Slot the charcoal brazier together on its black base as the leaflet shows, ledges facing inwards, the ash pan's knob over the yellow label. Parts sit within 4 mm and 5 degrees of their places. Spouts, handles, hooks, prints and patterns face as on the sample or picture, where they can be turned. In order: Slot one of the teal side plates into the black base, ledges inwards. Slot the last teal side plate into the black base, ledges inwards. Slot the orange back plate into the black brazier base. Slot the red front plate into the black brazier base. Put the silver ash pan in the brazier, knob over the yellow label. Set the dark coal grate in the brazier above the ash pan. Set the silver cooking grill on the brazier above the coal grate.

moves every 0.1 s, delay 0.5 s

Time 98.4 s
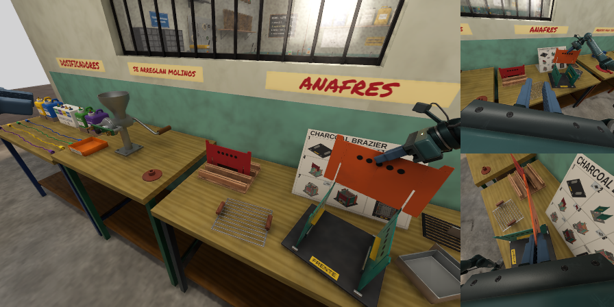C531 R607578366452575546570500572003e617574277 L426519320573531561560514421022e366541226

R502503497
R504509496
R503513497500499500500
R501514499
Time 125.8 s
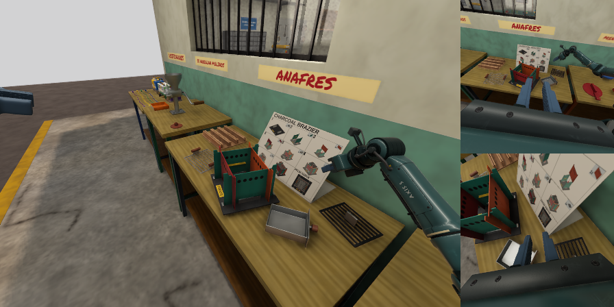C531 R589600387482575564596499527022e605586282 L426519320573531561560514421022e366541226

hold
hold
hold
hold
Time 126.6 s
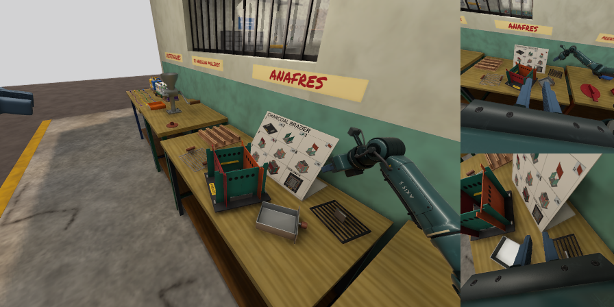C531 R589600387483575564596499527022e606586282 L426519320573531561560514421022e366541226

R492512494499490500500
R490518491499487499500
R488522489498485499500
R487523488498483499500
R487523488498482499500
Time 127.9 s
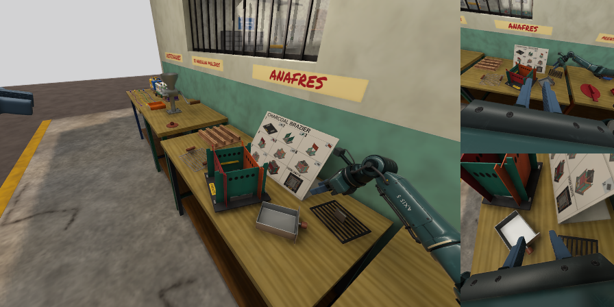C531 R578619377458579545572499569048e605589279 L426519320573531561560514421022e366541226

R491524491499487499500
R494521493499491499500
R497513496500495499500
R499507498
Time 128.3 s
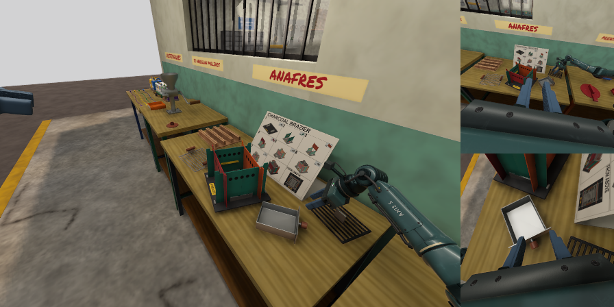C531 R572631372450581531552499585048e602591280 L426519320573531561560514421022e366541226

hold
R500501500
hold
hold
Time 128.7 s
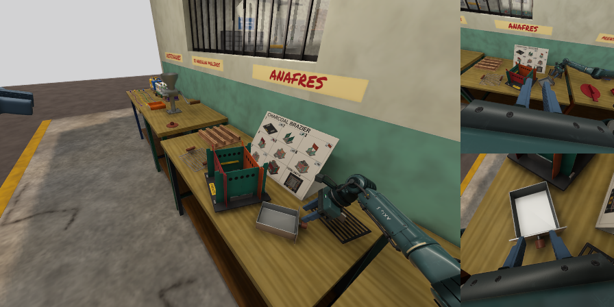C531 R569641368447582521536500593048e600592282 L426519320573531561560514421022e366541226

R500511501
R500521501
R500525501
R501524501500500500500
R500520500
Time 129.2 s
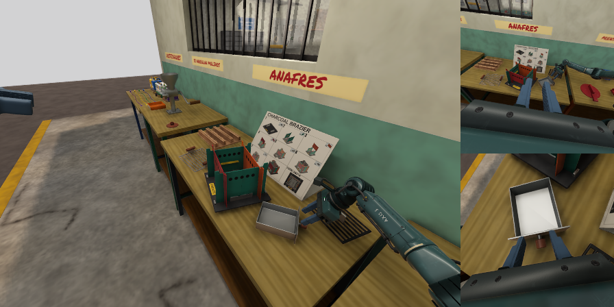C531 R569642368447582521536500593048e599592282 L426519320573531561560514421022e366541226

R500514500
R500508500
hold
hold
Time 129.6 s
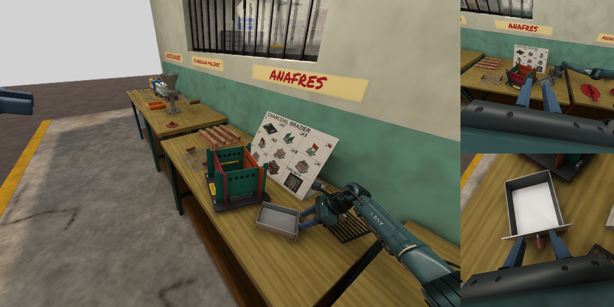C531 R569650368447582520535500594048e596594283 L426519320573531561560514421022e366541226

R500499500500500500460
R500500500500500500460
R500500500500500500460
R500500500500500500466
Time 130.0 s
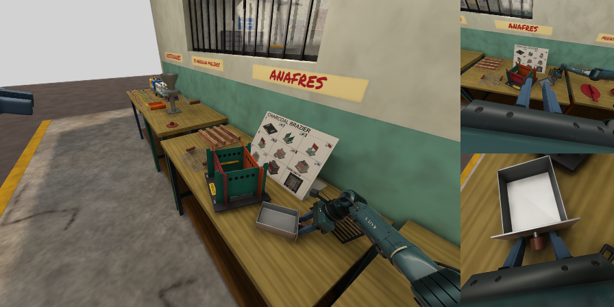C531 R569656368447582520535500594048e594594284 L426519320573531561560514421022e366541226

hold
hold
R500498500e498502500
R500488500e502501498
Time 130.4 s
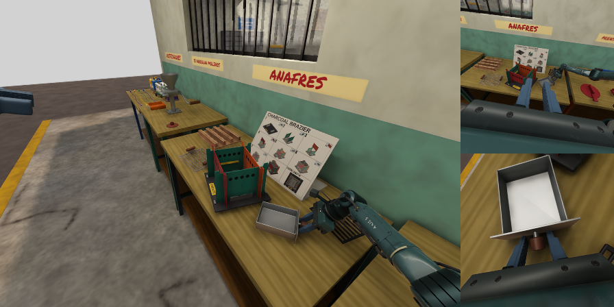C531 R569656368447582520535500594029e594594284 L426519320573531561560514421022e366541226

R501474500
R502460498
R502452495
R503449494
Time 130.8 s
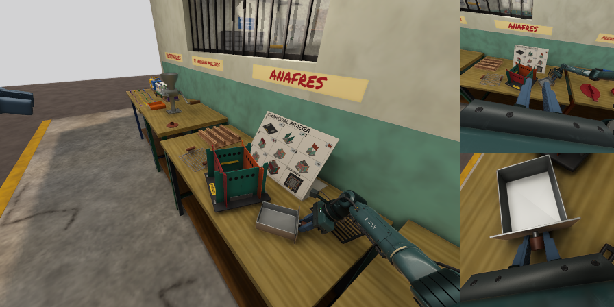C531 R569656368447582520535500594025e594595284 L426519320573531561560514421022e366541226

R504447494
R504447494e513489498
R504447494
R503449494
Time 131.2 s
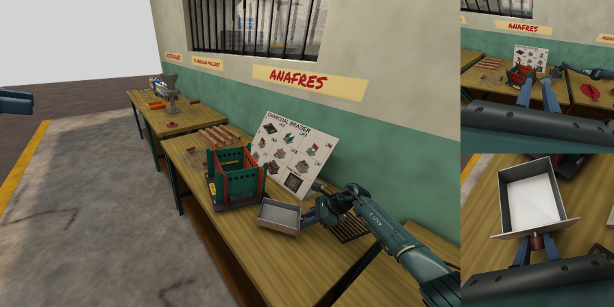C531 R570644368448583520535499593025e600592281 L426519320573531561560514421022e366541226

R503451495
R503459496
R502470496
R501481498
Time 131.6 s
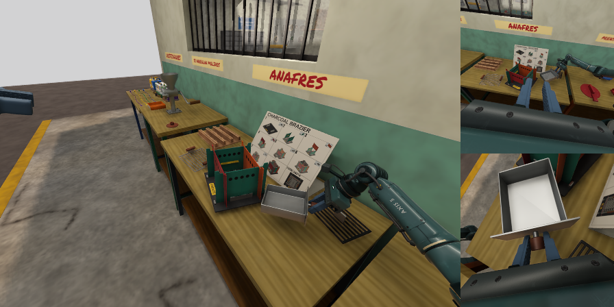C531 R571621365448583520535500593025e607587280 L426519320573531561560514421022e366541226

R501489499
hold
R500498500
hold
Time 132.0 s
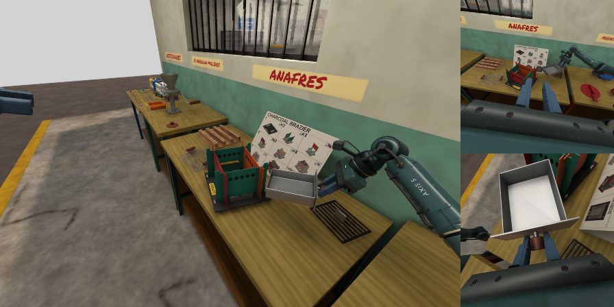C531 R573602362448583520536500593025e610581281 L426519320573531561560514421022e366541226

R499499500501500502500
hold
hold
hold
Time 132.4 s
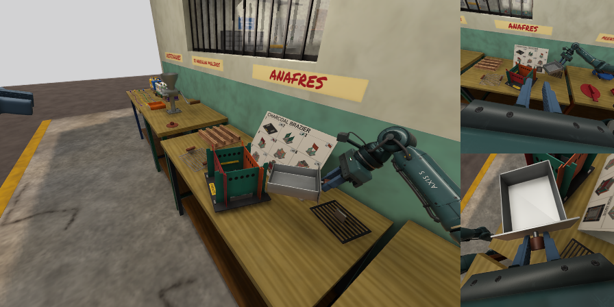C531 R573598362448583520536500593025e610580281 L426519320573531561560514421022e366541226

B501502499
B502504497
B504507495
B505510493
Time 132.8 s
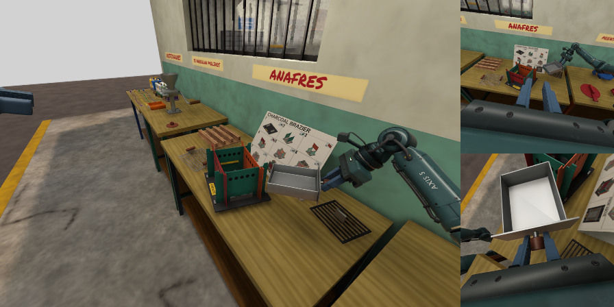C531 R573598362447582521536500593025e610580281 L426519320573531561560514421022e366541226

B506513492
B508516490
B510518488
B511521485
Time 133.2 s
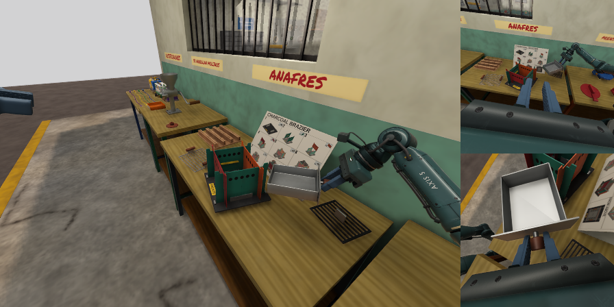C531 R573598362447582521536500593025e610580281 L426519320573531561560514421022e365541226

B512523484
B513525483
B514527482
B516529480
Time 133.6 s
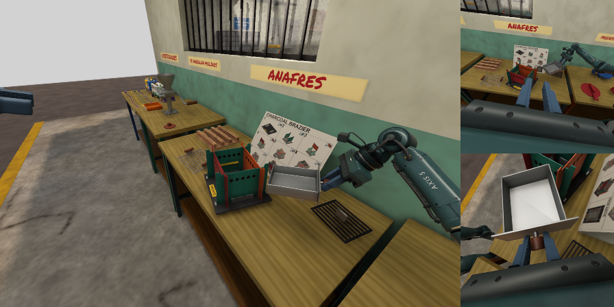C531 R573598362447582521536499593025e610580281 L426519320573531561560514421022e365541227

B517531478
B517533477
R500499500500500501500 B518535477
B519536476
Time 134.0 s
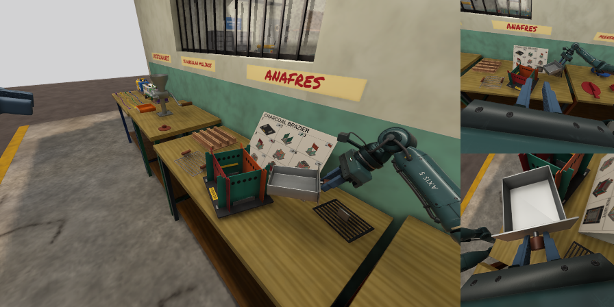C531 R573598362447582521536500593025e609580281 L426519320573531561560514421022e364541227

B519536475
B520537475
B521538474
B521539473
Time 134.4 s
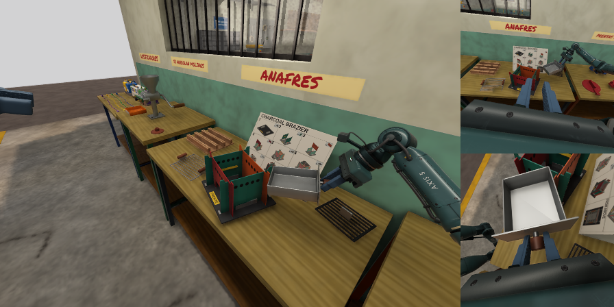C531 R573598362447582521536500593025e609580281 L426519320573531561560514421022e364541228

B520538474
B521539474
B521538474
B520537474
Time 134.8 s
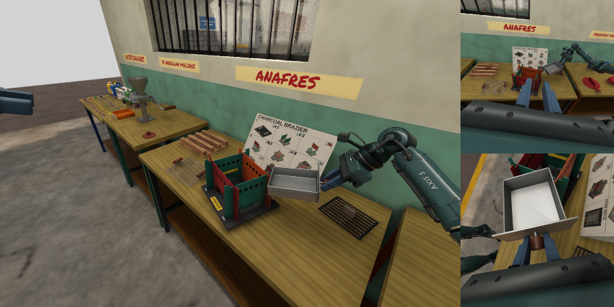C531 R573598362447582520536500593025e609580281 L426519320573531561560514421022e364541228

B520537474
B520537475
B519536476
B518535476
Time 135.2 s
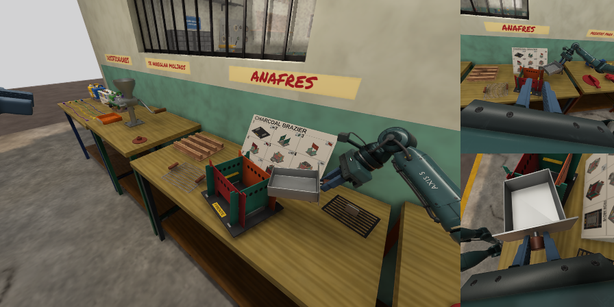C531 R573598362447582520536500593025e609580281 L426519320573531561560514421022e364541228

B517533477
B516531479
B516529480
B515527481
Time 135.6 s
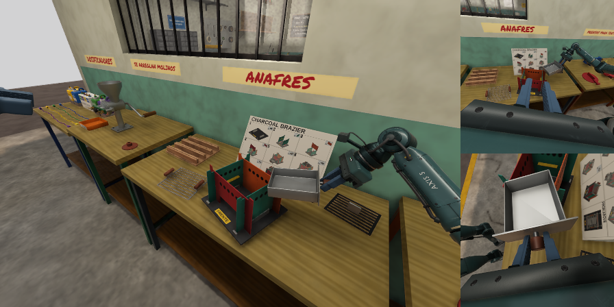C531 R573598362447582520536500593025e609580281 L426519320573531561560514421022e364541228

B513525483
B512523485
B510520486
B509518488
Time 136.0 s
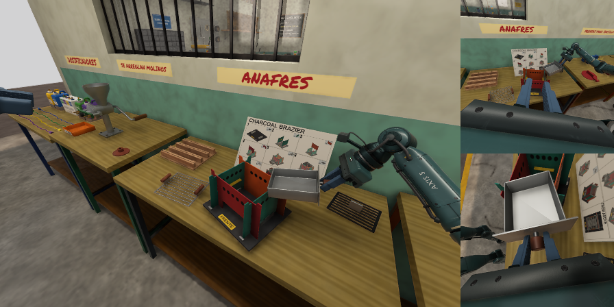C531 R573598362447582520536500593025e609580281 L426519320573531561560514421022e364541228

B508516490
B507513492
B505510493
B503507495
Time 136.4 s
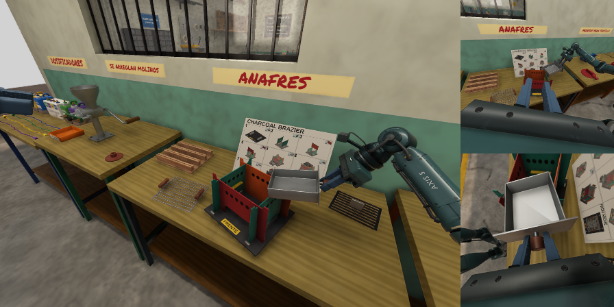C531 R573598362447582520536500593025e610580281 L426519320573531561560514421022e365541227

B502504497
hold
hold
hold
